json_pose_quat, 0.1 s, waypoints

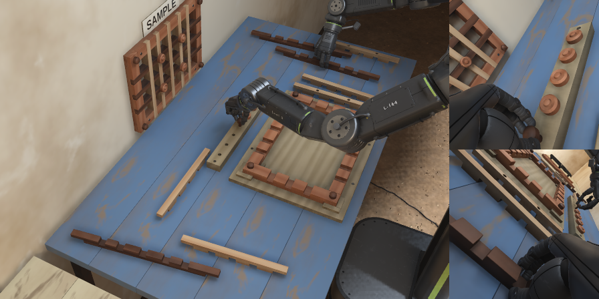R 499 -325 14, 0 0 -100, 3 100 0, 13, tips 13 26 104, 20 52 106, 5 52 105, -8 34 51, -17 33 47. L 634 138 53, 0 0 -100, -83 56 0, 12, tips 13 -25 105, 20 -50 106, 5 -51 105, -8 -34 52, -17 -33 47. Base. Camera 173 1231 1102, 30 -64 -71, -90 -44 1
{"right": {"position": [0.499, -0.325, 0.014], "rotation": [0.000, -0.016, -1.000, 0.000], "gripper": 0.013, "thumb": [0.013, 0.026, 0.104], "index": [0.020, 0.052, 0.106], "middle": [0.005, 0.052, 0.105], "ring": [-0.008, 0.034, 0.051], "little": [-0.017, 0.033, 0.047]}, "left": {"position": [0.634, 0.138, 0.053], "rotation": [0.001, -0.469, 0.883, 0.000], "gripper": 0.012, "thumb": [0.013, -0.025, 0.105], "index": [0.020, -0.050, 0.106], "middle": [0.005, -0.051, 0.105], "ring": [-0.008, -0.034, 0.052], "little": [-0.017, -0.033, 0.047]}, "base": [0.000, 0.000, 0.000]}

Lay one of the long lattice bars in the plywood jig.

{"right": {"position": [0.499, -0.325, 0.044], "rotation": [-0.002, -0.012, -1.000, -0.001], "gripper": 0.001, "thumb": [0.014, 0.039, 0.101], "index": [0.019, 0.045, 0.104], "middle": [0.005, 0.047, 0.103], "ring": [-0.008, 0.034, 0.049], "little": [-0.017, 0.033, 0.045]}, "left": {"position": [0.572, 0.107, 0.103], "rotation": [0.002, -0.469, 0.883, -0.002], "gripper": 0.001, "thumb": [0.014, -0.040, 0.101], "index": [0.019, -0.042, 0.103], "middle": [0.005, -0.045, 0.103], "ring": [-0.008, -0.034, 0.048], "little": [-0.018, -0.033, 0.043]}}
